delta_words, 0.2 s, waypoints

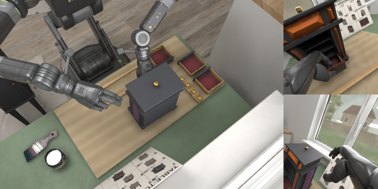R -97 799 360, 60 80 1, 71 -53 -47, 60, tips 15 9 125, 24 84 125, 7 84 126, -10 40 66, -22 39 59. L 5 1022 524, -19 96 -23, -50 11 86, 3, tips 16 -37 124, 21 -56 126, 8 -55 125, -10 -42 57, -21 -38 54. Base. Camera 1887, 1 90 43, 100 -1 0

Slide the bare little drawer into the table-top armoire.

R right 0 open 1t500500500i500500500m500500500r500500500l500500500 L right 0 open 3t500502500i500498500m500498500r501501500l500499500
